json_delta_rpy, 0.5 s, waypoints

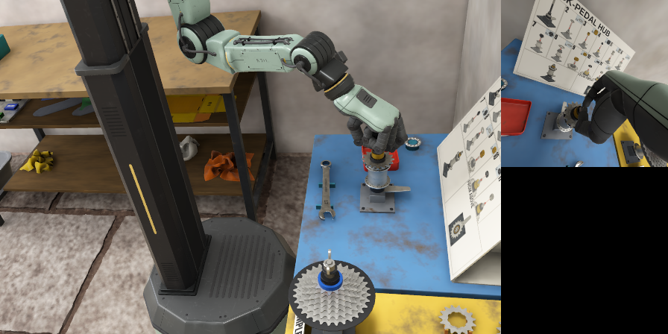R 543 -265 966, 4 -2 -100, 91 -41 4, 4, tips 23 39 129, 25 69 131, 8 54 75, -14 51 67. Base. Camera 491 -1178 1679, -20 76 -62, 98 14 -14

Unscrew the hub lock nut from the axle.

{"arm": {"position": {"x": 3.4, "y": 2.1, "z": -2.0}, "rotation": {"roll": 0.0, "pitch": 0.0, "yaw": 34.9}, "grip": 0.00, "thumb": {"thumb_x": 1.8, "thumb_y": 20.9, "thumb_z": -11.3}, "index": {"index_x": 3.2, "index_y": -19.1, "index_z": -12.9}, "middle": {"middle_x": 0.0, "middle_y": -0.4, "middle_z": 0.7}, "ring": {"ring_x": 0.0, "ring_y": 0.0, "ring_z": -0.1}}, "base": {"forward": -0.2, "left": 0.0, "turn_left": 0.0}}
